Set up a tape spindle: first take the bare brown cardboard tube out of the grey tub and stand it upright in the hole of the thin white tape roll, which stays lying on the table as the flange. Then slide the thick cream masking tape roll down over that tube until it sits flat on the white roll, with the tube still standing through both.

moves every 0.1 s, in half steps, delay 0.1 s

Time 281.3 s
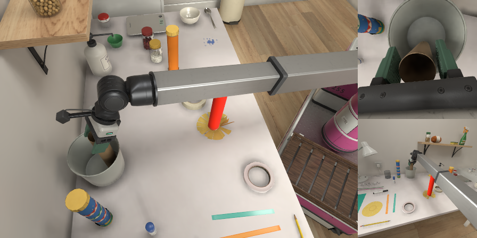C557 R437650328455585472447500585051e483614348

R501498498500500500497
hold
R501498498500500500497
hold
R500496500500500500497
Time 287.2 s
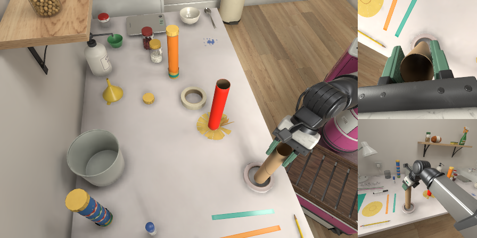C557 R569650316463585461428501569039e608616346

R500510498
hold
hold
hold
R500498500500498500523
hold
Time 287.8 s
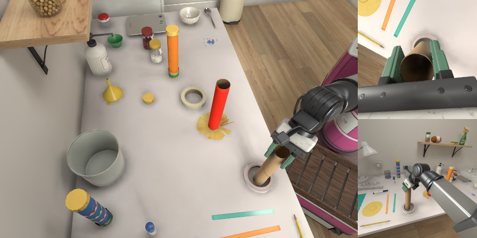C557 R569652316463585461428500569039e608617346

hold
hold
hold
hold
R502486501
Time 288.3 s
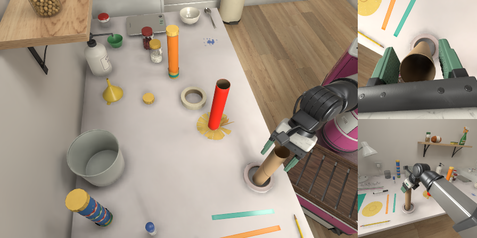C557 R569652316464585461427501569062e608617347

R505466503
R508442506
R508424508
R508424525500502502500
R501442549499506502500
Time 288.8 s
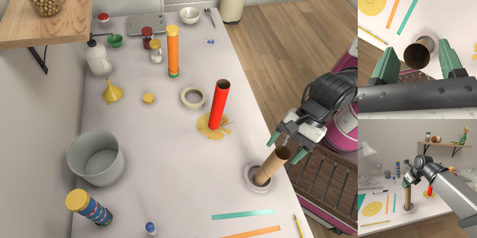C557 R570638319463585461428500569062e609605349

R494470578495510505500
R484494598493514506500
R482514609494514508500
R481528611494514508500
R479536610492514510500
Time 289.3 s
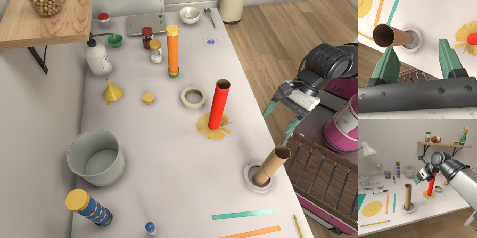C557 R567637342455580461435500576062e611606370

R476542608492516510500
R474546607493516512500
R471548603494514512500
R467548602494512512500
R460548600494512510500
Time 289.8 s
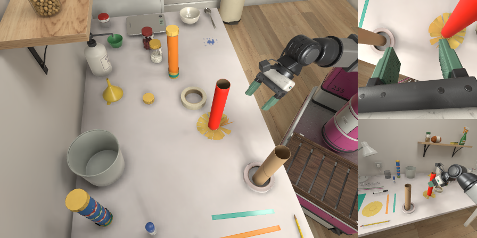C557 R560649369443573462445500583062e611620393

R455548599494512512500
R451546596494512512500
R445548591494510512500
R438548586494510512500
R433548583494510512500
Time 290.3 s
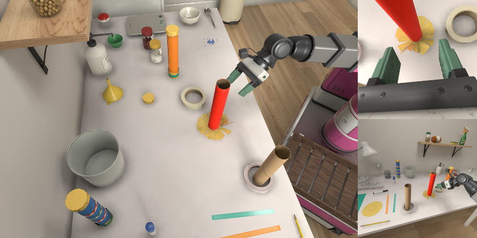C557 R549660391434566463452500588062e606631409

R428548580494510512500
R424548577495510514500
R421548574495512514500
R424546571494512512500
R425542567494512512500
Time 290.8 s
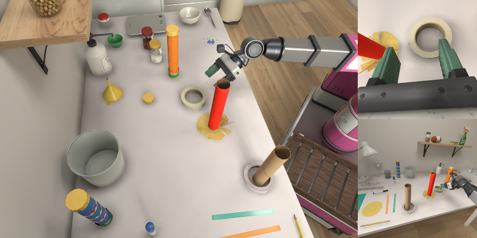C557 R528674412424555467461500592062e590649428

R437536556496510511500
R450526542498508509500
R469516526
R486506511500502502500
hold
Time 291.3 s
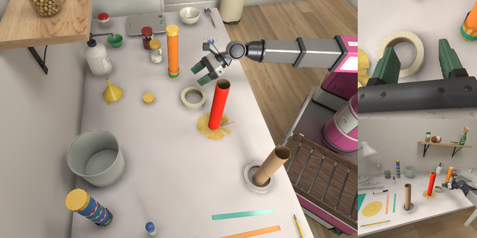C557 R517680422419550470465500594062e581657435

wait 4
R501496498
hold
hold
hold
R486512491500500500482
R471528482
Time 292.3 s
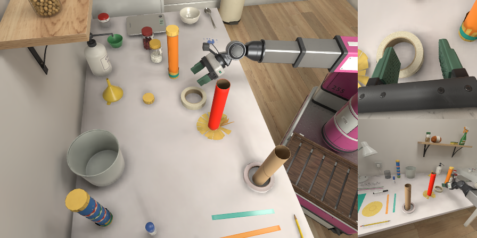C557 R516681422419550470466500594054e581657435

R459546475
R460554477
R467552481
R479542489
R492520494
